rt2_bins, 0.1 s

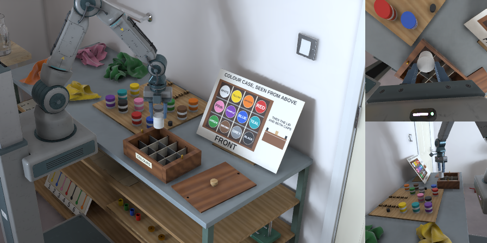R 422 -197 933, 0 0 -100, 72 -69 0, 43. Base. Camera -775 -1735 2108, 56 64 -53, 76 -65 0

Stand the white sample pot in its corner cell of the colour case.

0 128 127 126 128 128 128 169 128 128 128
